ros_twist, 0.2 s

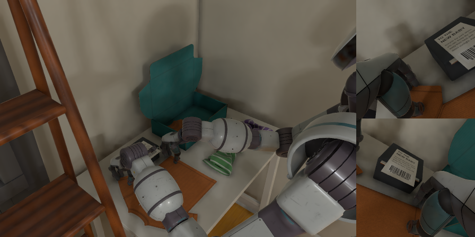R 737 31 28, 1 0 -100, 99 -14 1, 40, tips 22 28 153, 29 88 154, 6 88 155. L 801 261 23, 1 -1 -100, -100 -3 0, 40, tips 21 -27 153, 29 -88 154, 5 -88 154. Base. Camera 7 776 999, 55 -60 -58, -74 -67 -1

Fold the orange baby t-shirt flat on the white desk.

right_twist: {linear: {x: 0.000, y: 0.000, z: -0.011}, angular: {x: 0.00, y: 0.00, z: 0.00}}
right_gripper: {position: 0.040}
right_thumb: {thumb_x: 0.000, thumb_y: 0.000, thumb_z: 0.000}
right_index: {index_x: 0.000, index_y: 0.000, index_z: 0.000}
right_middle: {middle_x: 0.000, middle_y: 0.000, middle_z: 0.000}
left_twist: {linear: {x: 0.000, y: 0.000, z: -0.010}, angular: {x: 0.00, y: 0.00, z: 0.00}}
left_gripper: {position: 0.040}
left_thumb: {thumb_x: 0.000, thumb_y: 0.000, thumb_z: 0.000}
left_index: {index_x: 0.000, index_y: 0.000, index_z: 0.000}
left_middle: {middle_x: 0.000, middle_y: 0.000, middle_z: 0.000}
cmd_vel: {linear: {x: 0.000, y: 0.000}, angular: {z: 0.00}}
